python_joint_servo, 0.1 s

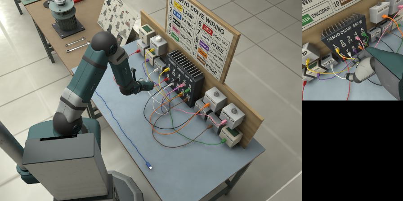R joints 45 42 130 -41 85, 456 -353 992, 83 1 -55, -21 -92 -33, 15, tips 15 26 124, 15 68 125, 6 44 74. Torso joints 766. Base. Camera -542 -261 2158, 59 -7 -80, -12 -99 0
arm.servo_j([0.794, 0.724, 2.266, -0.723, 1.482])
arm.gripper.move(0.015)
arm.move_thumb(0.015, 0.026, 0.124)
arm.move_index(0.015, 0.068, 0.125)
arm.move_middle(0.006, 0.044, 0.074)
torso.move(0.766)
base.move(0.000, 0.000, 0.000)

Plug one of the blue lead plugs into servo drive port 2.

arm.servo_j([0.793, 0.724, 2.267, -0.723, 1.484])
base.move(0.000, 0.000, 0.002)
